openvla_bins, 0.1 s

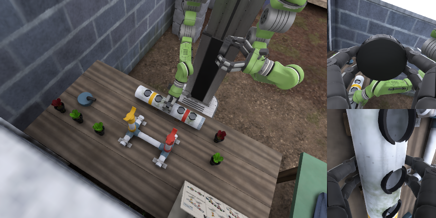R 36 -13 1131, -32 80 51, -37 38 -84, 72, tips 19 -44 146, 18 44 146, -18 44 146, -18 -44 146. L 241 -230 737, -88 -44 17, 47 -85 22, 75, tips 19 46 146, 18 -45 147, -18 -45 147, -18 45 146. Base. Camera 1825, 8 -49 -87

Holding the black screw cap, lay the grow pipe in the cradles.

128 127 127 128 128 128 115 128 127 128 128 129 129 128 129 129 128 127 129 128 128 128 128 128 128 122 128 128 128 128 128 128 128 128 128 128 128 128 128 128 128
